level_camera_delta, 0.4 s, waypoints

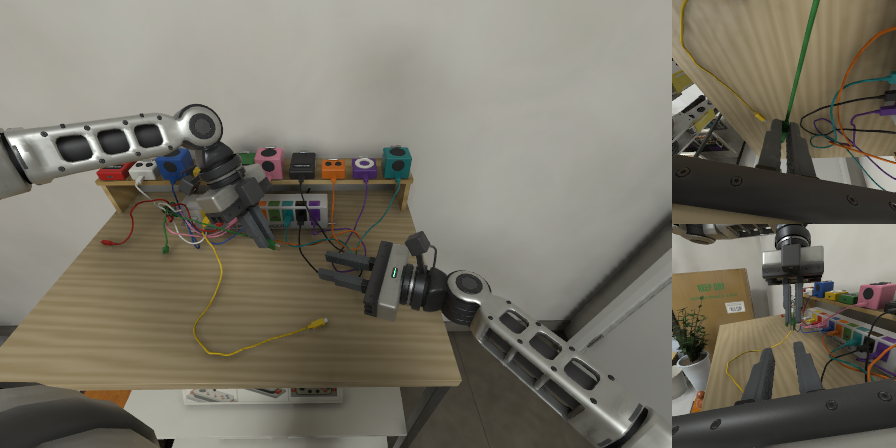R -10 378 315, -94 6 33, 32 -15 93, 24. L -130 377 378, 37 91 -20, 46 1 89, 8. Base. Head 25 42. Camera 504, 0 67 74, 100 0 0

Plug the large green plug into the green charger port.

R406509550487516513500 L500500500500500500492 B500500500
